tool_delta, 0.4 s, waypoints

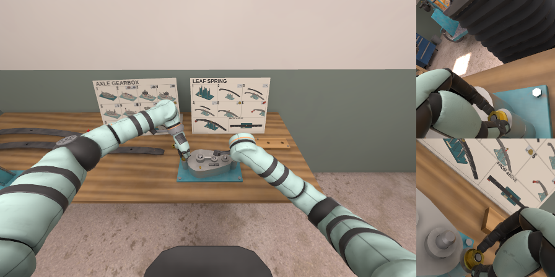R 116 499 365, 0 100 0, 27 0 96, 6, tips 6 26 103, 13 52 105, 6 36 57. L -102 499 363, 0 100 0, -64 0 77, 8, tips 19 -24 105, 13 -51 105, 6 -37 53. Base. Head 0 41. Camera 589, 0 73 69, 100 0 0

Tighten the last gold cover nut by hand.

R504499500501500395509t507495501i499506501m500500503 L501502500500500395506t501504500i500495500m500500500 B500499500
